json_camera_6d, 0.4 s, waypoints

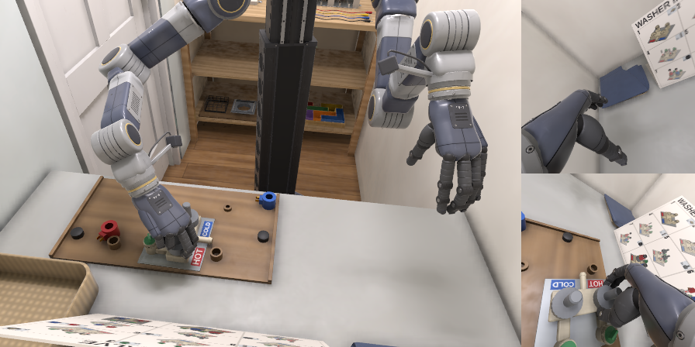R -171 142 739, -4 74 67, 75 46 -47, 39, tips 15 20 124, 24 74 125, 6 74 125, -10 41 58, -22 41 53. L 282 14 602, -5 75 65, -14 -65 74, 96, tips 15 12 123, 21 -106 124, 4 -106 125, -13 -107 122, -28 -104 102. Base. Camera 657, 4 -74 -67
{"right": {"position": [-0.171, 0.142, 0.739], "rotation": [0.659, -0.486, 0.574, 0.751, 0.464, -0.469], "gripper": 0.039, "thumb": [0.015, 0.020, 0.124], "index": [0.024, 0.074, 0.125], "middle": [0.006, 0.074, 0.125], "ring": [-0.010, 0.041, 0.058], "little": [-0.022, 0.041, 0.053]}, "left": {"position": [0.282, 0.014, 0.602], "rotation": [-0.988, 0.057, -0.143, -0.145, -0.654, 0.742], "gripper": 0.096, "thumb": [0.015, 0.012, 0.123], "index": [0.021, -0.106, 0.124], "middle": [0.004, -0.106, 0.125], "ring": [-0.013, -0.107, 0.122], "little": [-0.028, -0.104, 0.102]}, "base": [0.000, 0.000, 0.000]}

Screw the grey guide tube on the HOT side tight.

{"right": {"position": [-0.171, 0.141, 0.738], "rotation": [0.995, -0.040, 0.093, 0.096, 0.672, -0.734], "gripper": 0.025, "thumb": [0.016, 0.033, 0.122], "index": [0.023, 0.066, 0.124], "middle": [0.007, 0.066, 0.123], "ring": [-0.010, 0.042, 0.056], "little": [-0.021, 0.041, 0.052]}, "left": {"position": [0.282, 0.015, 0.602], "rotation": [-0.988, 0.057, -0.143, -0.145, -0.654, 0.743], "gripper": 0.096, "thumb": [0.015, 0.012, 0.123], "index": [0.021, -0.106, 0.124], "middle": [0.004, -0.106, 0.125], "ring": [-0.013, -0.107, 0.122], "little": [-0.028, -0.104, 0.102]}, "base": [0.000, 0.000, 0.000]}
